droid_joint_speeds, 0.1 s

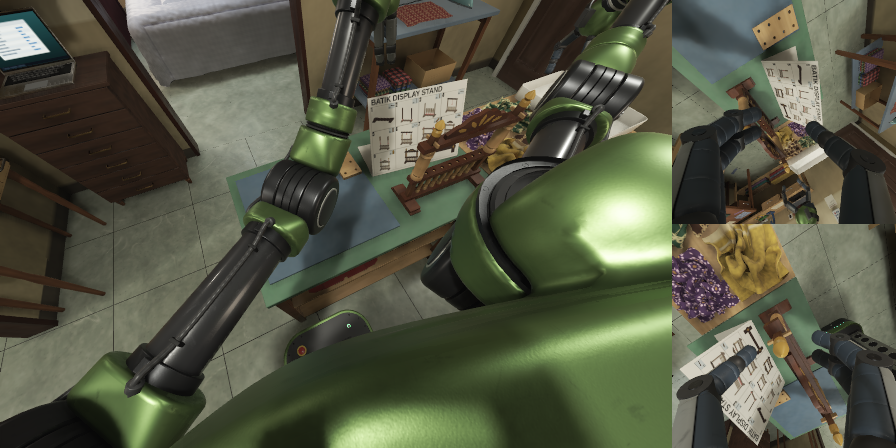R joints 65 86 31 21 -89 145, 423 -878 417, -9 4 -99, -90 42 10, 61, tips 0 -39 146, 12 38 147, -12 38 147. L joints -52 75 66 -10 -79 -160, 567 -385 522, 20 -36 -91, 80 -48 37, 48, tips 0 33 146, 12 -32 147, -12 -32 146. Torso joints 576. Base. Head -26 61. Camera 94 -33 763, 43 -21 -88, -43 -90 0

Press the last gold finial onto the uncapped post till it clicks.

[0.13, -0.06, 0.21, -0.12, 0.06, -0.08, 0.52, 0.000, 0.000, 0.000, 0.000, 0.000, 0.000, 0.000, 0.000, 0.000, 0.01, 0.00, 0.00, 0.01, 0.00, 0.00, 0.62, 0.000, 0.000, 0.000, 0.000, 0.000, 0.000, 0.000, 0.000, 0.000, 0.000, 0.000, 0.000, 0.00, 0.00, 0.00]
